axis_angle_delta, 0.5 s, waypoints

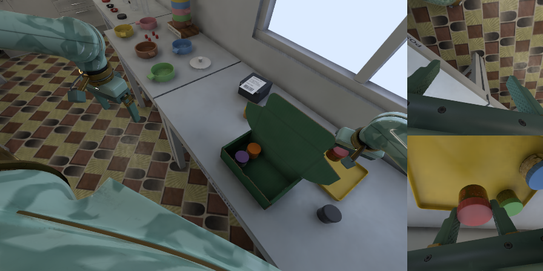R 591 -260 89, 35 -4 -94, 11 99 0, 49. L 328 419 218, 0 0 -100, 0 100 0, 110. Base. Camera 118 32 602, 51 25 -82, 44 -90 0

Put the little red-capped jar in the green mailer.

right position: -13.8 -4.9 3.9; rotation: 0.01 0.08 -1.00 8.0; gripper: 4.0
left position: 0.0 0.0 0.0; rotation: 0.64 -0.71 0.28 0.1
base: 0.0 0.0 0.0
